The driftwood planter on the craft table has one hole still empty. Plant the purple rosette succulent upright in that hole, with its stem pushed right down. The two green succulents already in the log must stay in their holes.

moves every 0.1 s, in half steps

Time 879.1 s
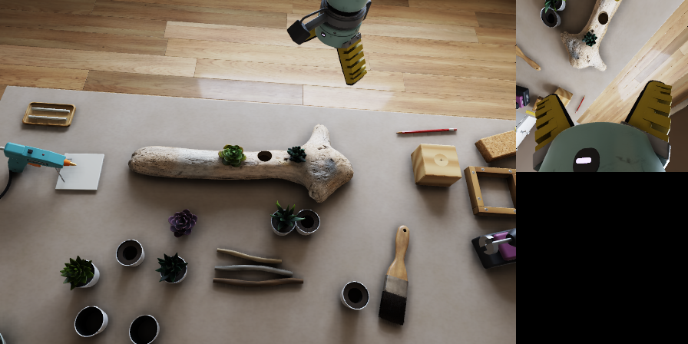C565 R536623363499600501433499574087e501570382

hold
R490504492498496499500
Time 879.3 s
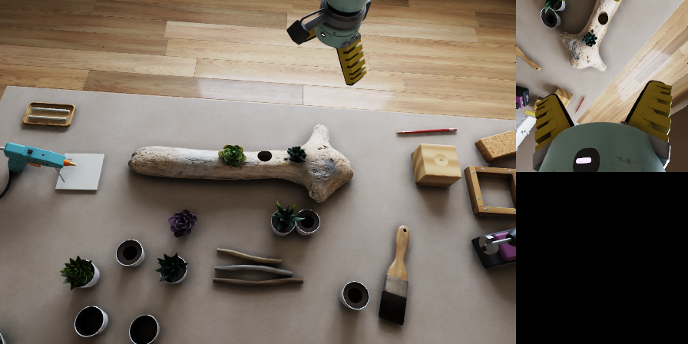C565 R536623363499600500433499574087e501570382

R475510482496488500500e474490490
R466512476495484502500e474506494
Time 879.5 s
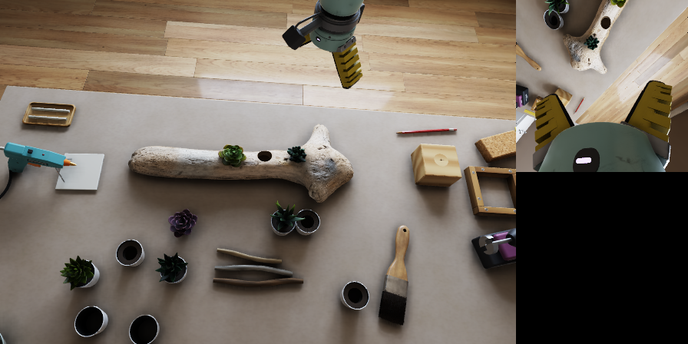C565 R533624361499600499429500571087e498570381

R468510477495484502500e487536512
R475508482496488500500e503552527
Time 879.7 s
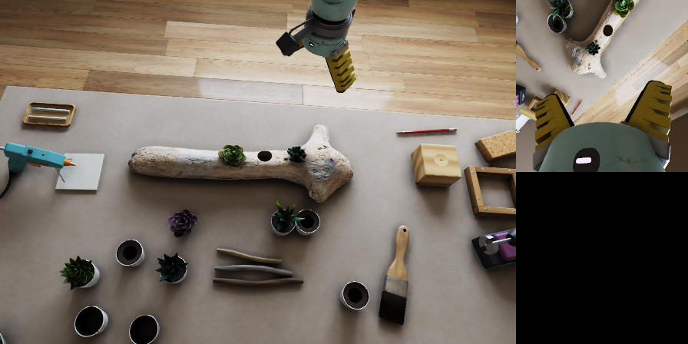C565 R530625358499600497425501567087e497573382

R470512482496490500500e505546527
R470512482497490503500e502532522
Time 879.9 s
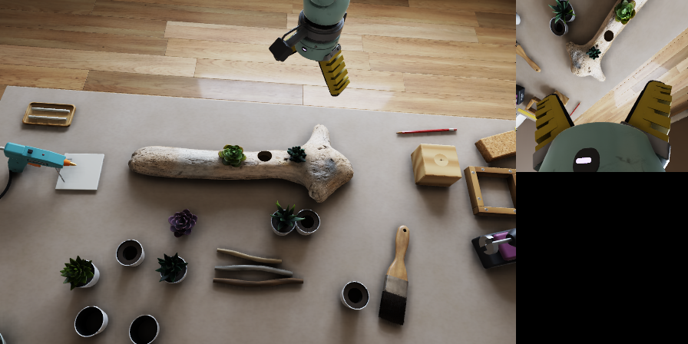C565 R527626357499600495423502564087e497578385

R471512480497490503500e502526516
R458514471492482503500e498528521
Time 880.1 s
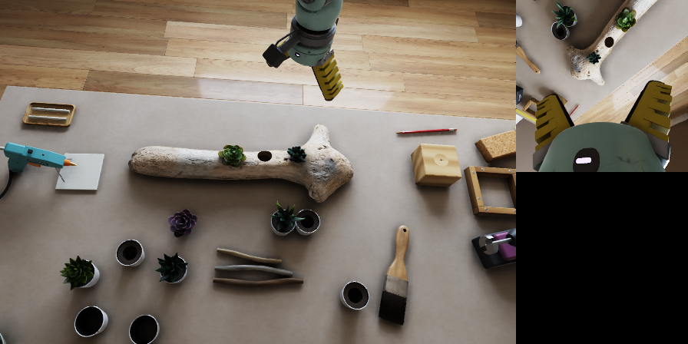C565 R524627354498600494420502560087e497580386

R438524459490474503500e492536521
R423528449490468505500e491542514
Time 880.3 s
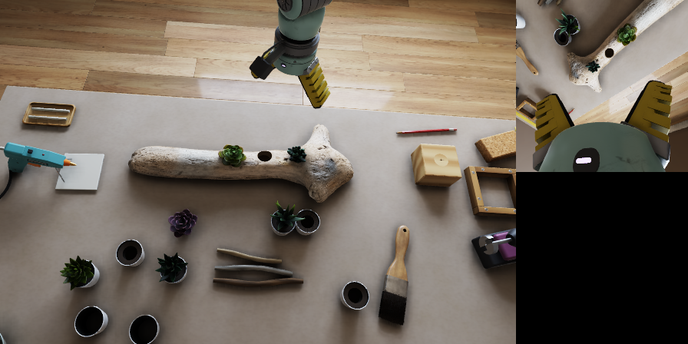C565 R517630350499600490415504552087e497584388

R421528448488466504500e492544505
R423528449488466504500e482540497
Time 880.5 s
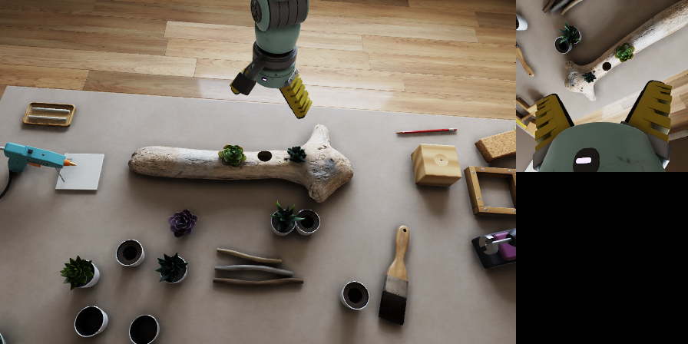C565 R509633345499599486409505541087e496589389

R424528447487466506500e471534491
R425528445485466505500
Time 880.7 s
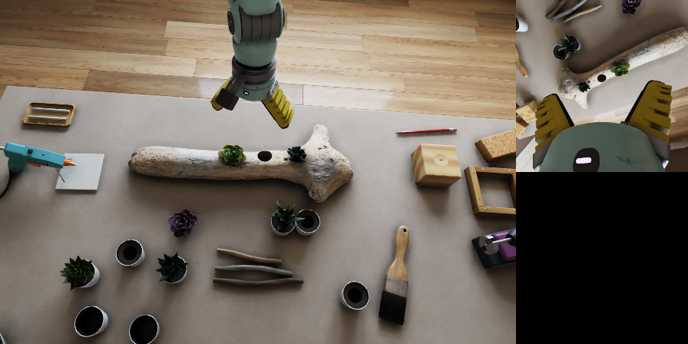C565 R501636339499598482404504529087e493592388

R424526447486466503500
R424526447488466504500
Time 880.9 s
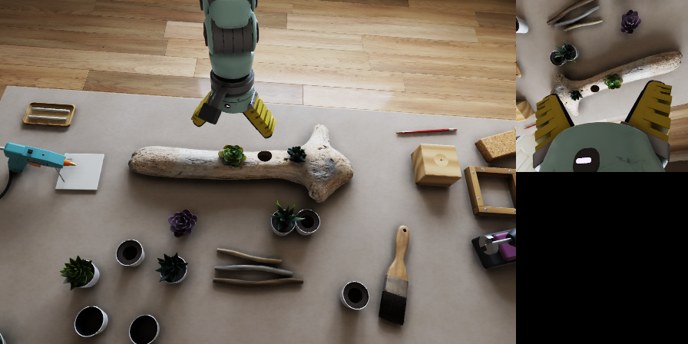C565 R493638334501597477402505517087e488595386

R426526448488466504500
R426526448488466504500
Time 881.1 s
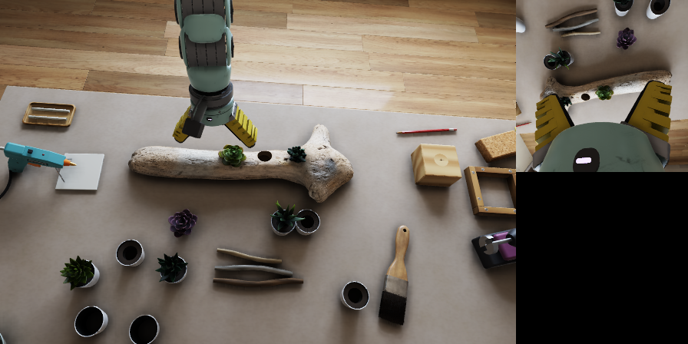C565 R485641329502597474400504505087e482597383

R426526448486466503500
R426524448487466501500
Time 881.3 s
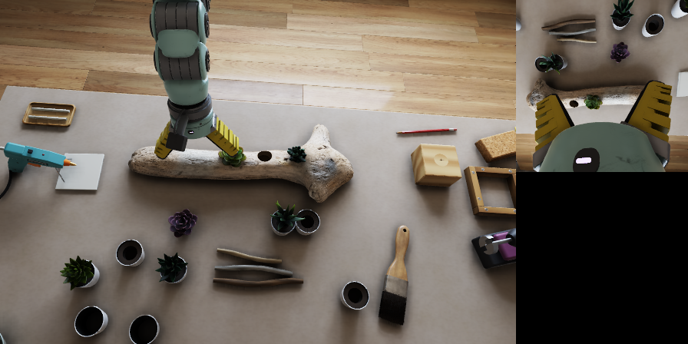C565 R477644324504595470400502492087e476600380

R429524449487466501500
R440520460490474503500
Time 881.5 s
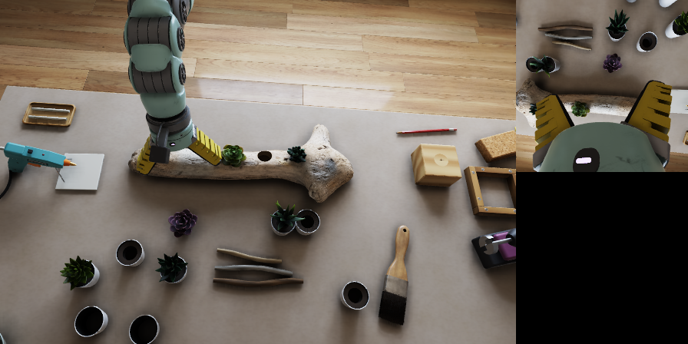C565 R469647319507594467402501481087e468601377

R459514472493480502500
R480506484
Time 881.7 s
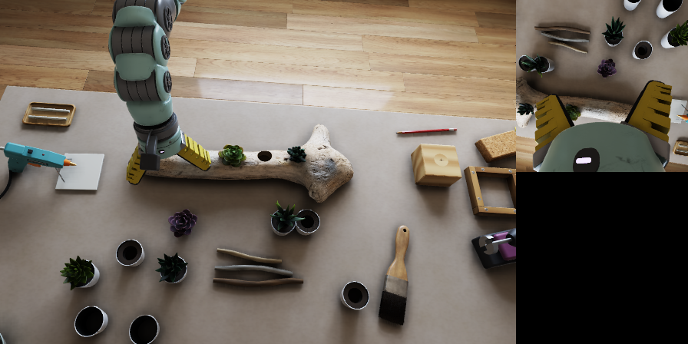C565 R466648316509594466403500475087e463602375

R491502495498496499500
hold
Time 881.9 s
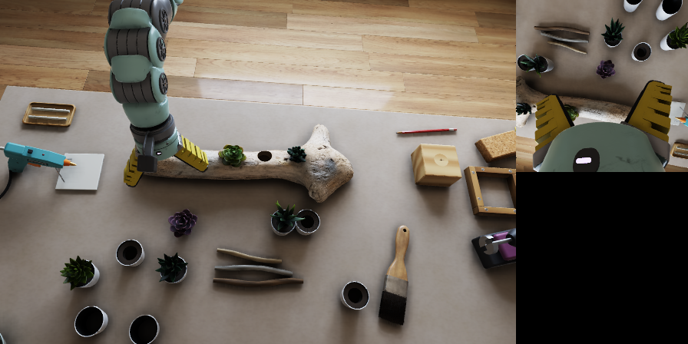C565 R465648316509594466403500474087e462602375

hold
hold
R500506500e500506500
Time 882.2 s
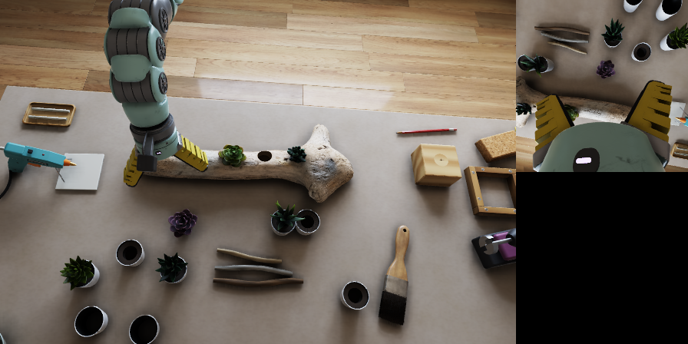C565 R465648316509593466403500474087e462602375

R500518500e500518500
R500532500e498530499
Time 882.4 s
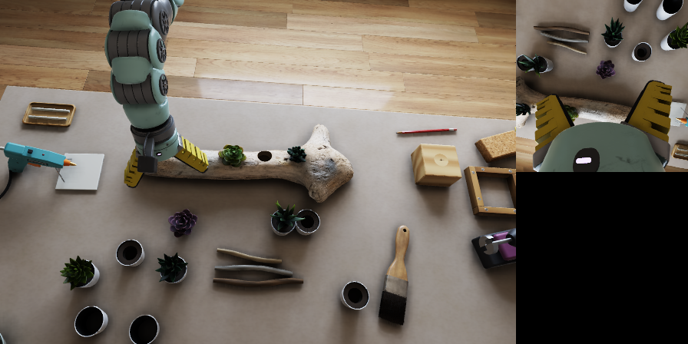C565 R465650316509593466403500474087e462604375

R500544500e498542499
R500552500e500552500
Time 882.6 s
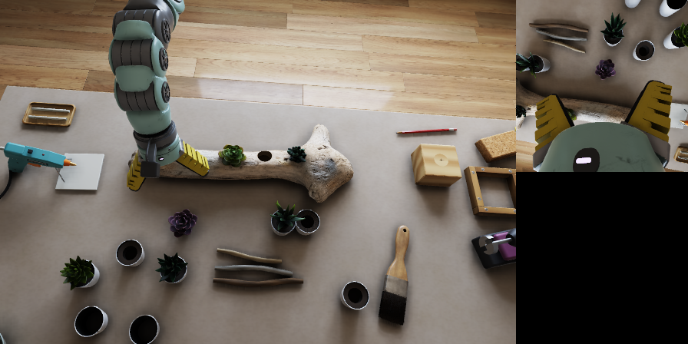C565 R465655316509594466403500474087e462608375

R501556498e498554499
R501552498e498550499
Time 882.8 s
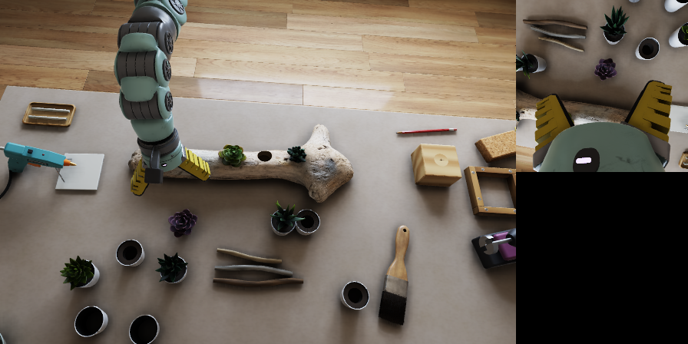C565 R465661316509594466403500474087e462614375

R500548500e499548502
R500546500e501548503
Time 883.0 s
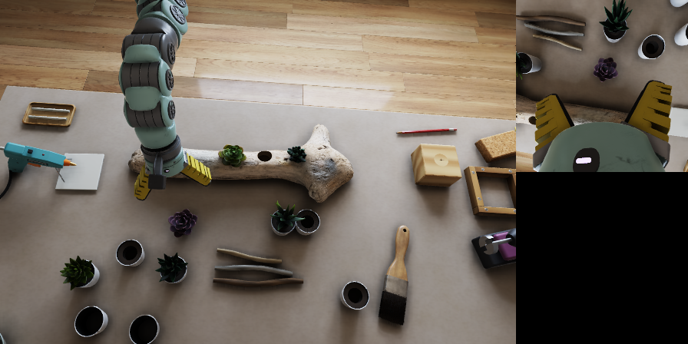C565 R465666316509593466403500474087e462618375

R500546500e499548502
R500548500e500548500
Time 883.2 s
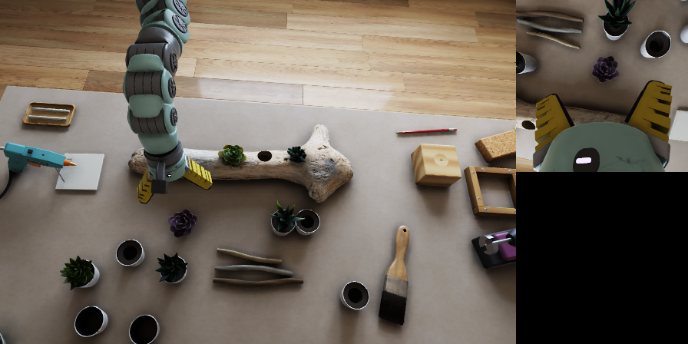C565 R465671316509593466403500474087e462624375

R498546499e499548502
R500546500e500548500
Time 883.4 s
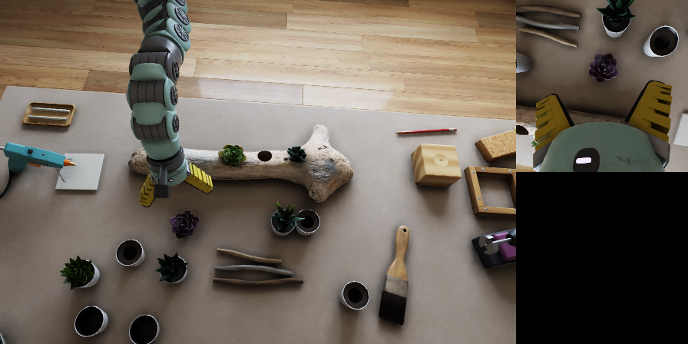C565 R465676316509593466403500474087e462629375

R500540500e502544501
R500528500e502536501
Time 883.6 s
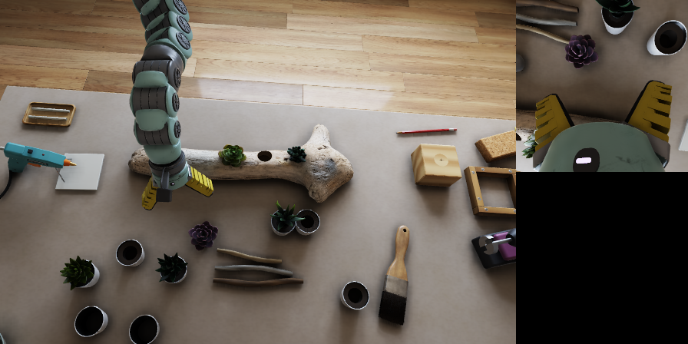C565 R465680316509593466403500474087e462633375

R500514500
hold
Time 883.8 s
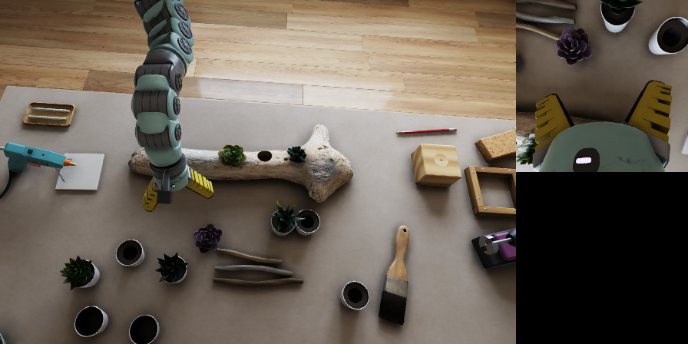C565 R465682316509593466403500475087e462636375

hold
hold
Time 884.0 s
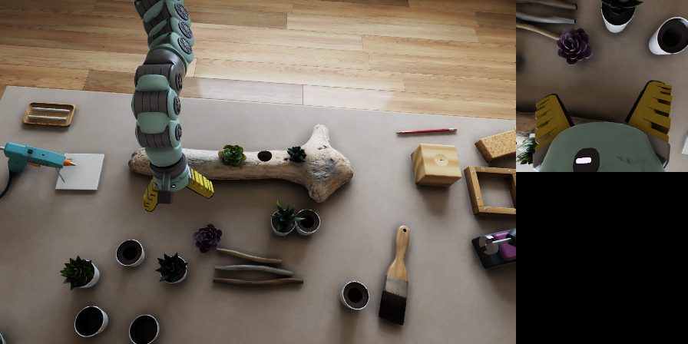C565 R465682316509593466403500474087e462636375

hold
hold
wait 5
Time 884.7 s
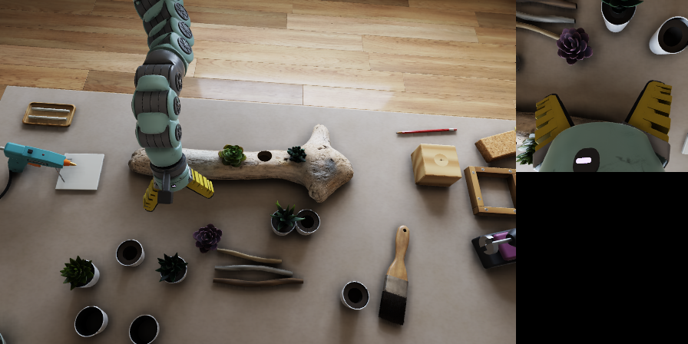C565 R465682316509593466403500474087e462636375

R511478494498504499500
R523452485496510499500
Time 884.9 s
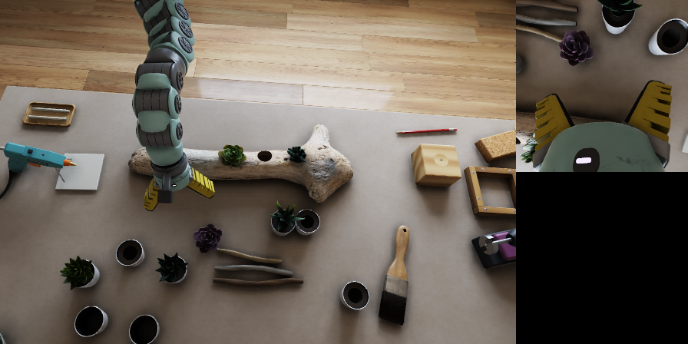C565 R467679315509593465403500476087e462635374

R537426476496514499500
R545416472496518499500
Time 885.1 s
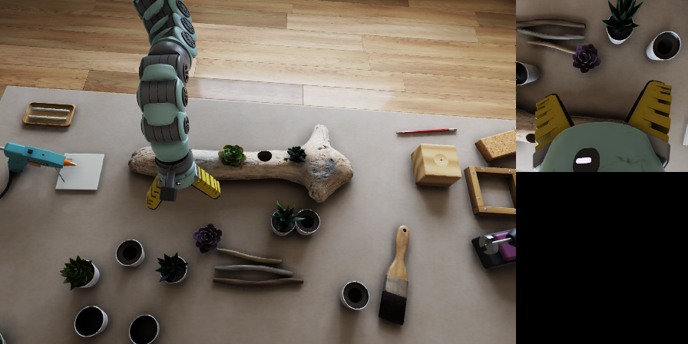C565 R470671312507593463402500482087e464631373

R547410471496518499500
R546410470496518499500
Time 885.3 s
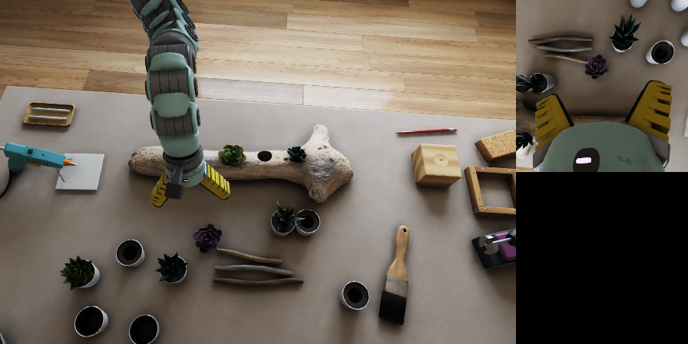C565 R475661309505592461401500488087e467624370

R535426477496514499500
R525450486498510499500
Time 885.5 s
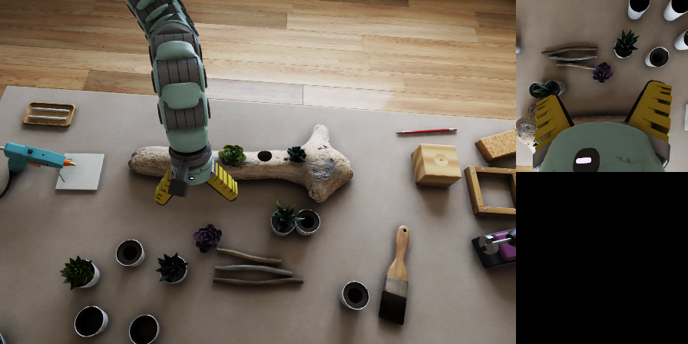C565 R479654307503591460400500493087e468617367

R513476494
hold
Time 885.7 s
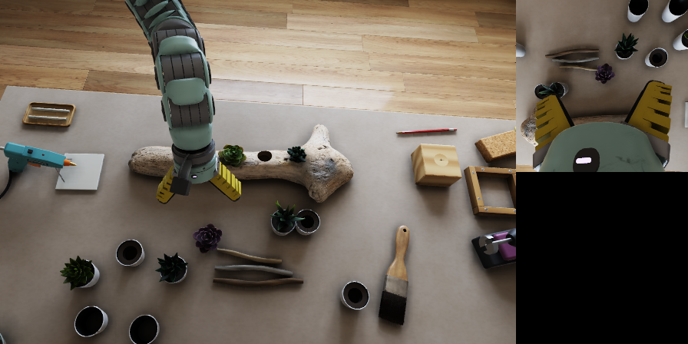C565 R480652306502591459400500495087e468615366

R502500501500500500500
R502502501
